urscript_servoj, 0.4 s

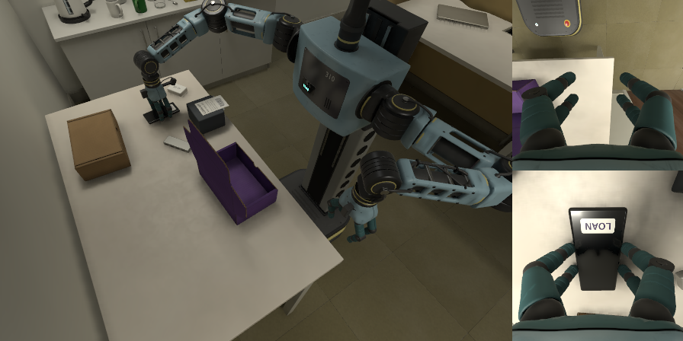R joints 98 61 -120 71 102 -70 -87, 518 -454 818, 0 0 -100, -8 100 0, 60, tips 19 -38 131, 19 39 131, -19 39 131, -19 -38 131. L joints 90 104 -76 138 100 -99 -57, 296 358 965, -1 -1 -100, 4 100 -1, 59, tips 18 38 131, 19 -38 131, -19 -38 131, -19 38 131. Torso joints 639. Base. Camera 680 494 1618, -34 -49 -80, -85 53 3
servoj([1.7188, 1.0579, -2.0904, 1.2386, 1.7774, -1.2272, -1.5236]) # right
rq_move(117) # right
set_thumb([0.019, -0.038, 0.131]) # right
set_index([0.019, 0.039, 0.131]) # right
set_middle([-0.019, 0.039, 0.131]) # right
set_ring([-0.019, -0.038, 0.131]) # right
servoj([1.5624, 1.8066, -1.3292, 2.4034, 1.7536, -1.7251, -0.9983]) # left
rq_move(120) # left
set_thumb([0.018, 0.038, 0.131]) # left
set_index([0.019, -0.038, 0.131]) # left
set_middle([-0.019, -0.038, 0.131]) # left
set_ring([-0.019, 0.038, 0.131]) # left
set_torso([0.639])
set_base([0.000, 0.000, 0.0000])

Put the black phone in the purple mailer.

servoj([1.9287, 1.1077, -2.0554, 1.3345, 1.7641, -1.4495, -1.4722]) # right
rq_move(151) # right
set_thumb([0.019, -0.025, 0.129]) # right
set_index([0.019, 0.018, 0.128]) # right
set_middle([-0.019, 0.017, 0.128]) # right
set_ring([-0.019, -0.017, 0.128]) # right
rq_move(119) # left
